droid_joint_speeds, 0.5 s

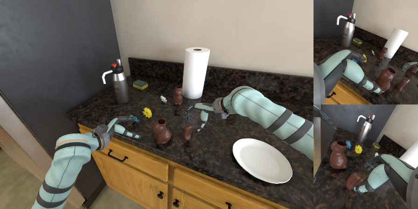R joints 75 42 -48 86 101 -65 34, 579 -11 996, -13 35 -93, 74 66 15, 56, tips 12 5 104, 18 73 106, 3 74 105. L joints 18 28 4 138 54 -85 110, 489 191 1022, 47 -78 -42, -85 -52 0, 81, tips 12 9 104, 17 -85 105, 3 -88 106. Torso joints 221. Camera 165 22 1362, 80 21 -57, 23 -97 -4

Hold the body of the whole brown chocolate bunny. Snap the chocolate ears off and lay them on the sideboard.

[0.14, 0.08, 0.05, -0.04, 0.20, -0.15, 0.02, 0.29, 0.000, 0.000, 0.000, 0.000, 0.000, 0.000, 0.000, 0.000, 0.000, 0.00, 0.00, 0.00, 0.00, 0.01, 0.00, 0.00, 0.00, 0.000, 0.000, 0.000, 0.000, 0.000, 0.000, 0.000, 0.000, 0.000, 0.000]
